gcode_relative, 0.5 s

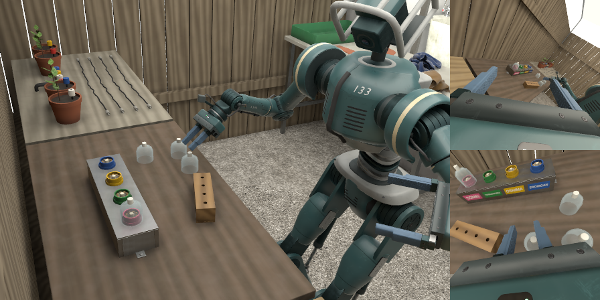R 464 -322 112, 79 12 -60, 14 -99 -1, 36. L 368 434 359, 63 -78 -7, -72 -61 32, 110. Base. Camera 925 881 825, -39 -78 -50, -90 42 4

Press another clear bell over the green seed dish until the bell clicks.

T1 G91 G1 X-8.1 Y-7.3 Z-7.0 A0.0 B0.0 C-0.9 S36.2
